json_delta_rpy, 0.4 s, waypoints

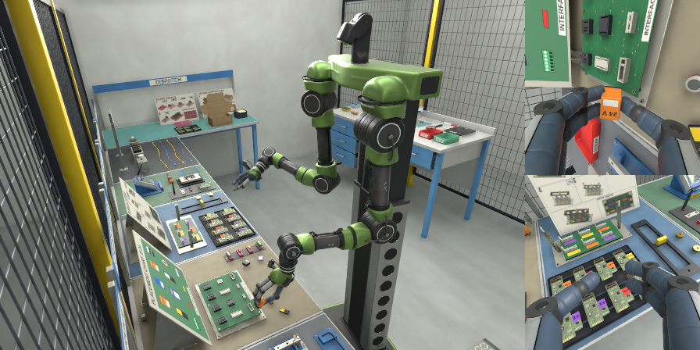R 439 -429 1073, 80 -18 -57, -23 -97 0, 30, tips 0 -24 145, 12 23 146, -12 23 146. L 499 229 937, 73 11 -67, -66 -13 -74, 14, tips 0 15 144, 12 -17 146, -12 -17 146. Base. Camera 701 1094 1866, -23 -87 -43, -96 28 -5

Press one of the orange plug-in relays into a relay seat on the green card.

{"right": {"position": {"x": 0.1, "y": 0.0, "z": -0.1}, "rotation": {"roll": 0.1, "pitch": -0.1, "yaw": 0.0}, "grip": 0.24, "thumb": {"thumb_x": 0.0, "thumb_y": 0.2, "thumb_z": 0.3}, "index": {"index_x": 0.0, "index_y": 0.1, "index_z": 0.7}, "middle": {"middle_x": 0.0, "middle_y": 0.1, "middle_z": 0.7}}, "left": {"position": {"x": 68.4, "y": -2.5, "z": 1.6}, "rotation": {"roll": 18.0, "pitch": 14.7, "yaw": -39.3}, "grip": 0.00, "thumb": {"thumb_x": 0.0, "thumb_y": -27.4, "thumb_z": -14.5}, "index": {"index_x": 0.0, "index_y": 23.5, "index_z": -10.9}, "middle": {"middle_x": 0.0, "middle_y": 23.5, "middle_z": -10.9}}}
